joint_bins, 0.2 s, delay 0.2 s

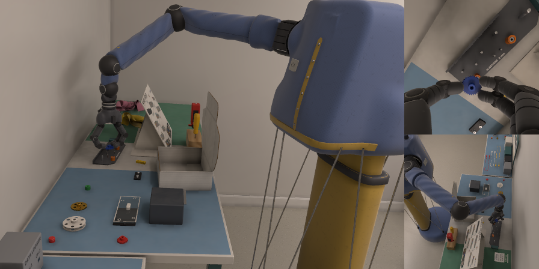R joints 99 50 -126 93 -61 4 -72, 770 -450 71, -1 0 -100, -92 -40 1, 27, tips 0 -26 159, 15 23 161, -15 23 160. Torso joints 853. Camera 839 1090 666, -29 -90 -32, -96 28 8

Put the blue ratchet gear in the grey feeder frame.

122 131 129 121 133 126 112 20 128 128 128 128 128 128 128 128 128 133
